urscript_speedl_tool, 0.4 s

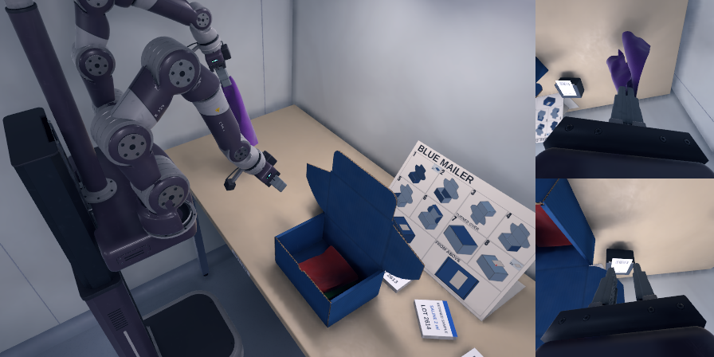R 7 745 837, 46 83 32, -60 3 80, 30. L -149 577 1140, 24 96 14, -16 -10 98, 2. Base. Camera 951, -2 66 75, 100 3 0

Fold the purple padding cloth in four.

speedl(in_tool([0.001, 0.074, 0.013, -0.11, -0.36, -0.15]), a=5) # right
rq_move(173) # right
speedl(in_tool([0.012, -0.004, 0.004, 0.03, 0.04, 0.65]), a=5) # left
rq_move(255) # left
set_base([0.000, 0.000, 0.000])
